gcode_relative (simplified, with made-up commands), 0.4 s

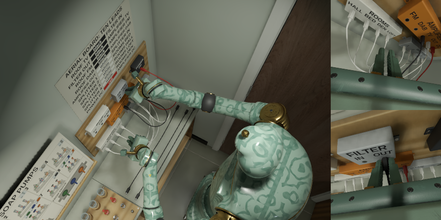R 676 -114 394, 73 2 -68, 2 -100 0, 14. L 576 62 279, 73 -31 -61, 6 -86 50, 8. Base. Camera 191 357 1593, 22 -36 -91, -87 -49 -2

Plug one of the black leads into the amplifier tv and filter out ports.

T1 G91 G1 X5.9 Y0.0 Z0.2 A0.0 B0.0 C0.0 S0.1
T2 G91 G1 X0.0 Y0.0 Z0.0 A0.0 B0.0 C0.0 S9.2
M100 (base) -0.3 -0.1 0.0
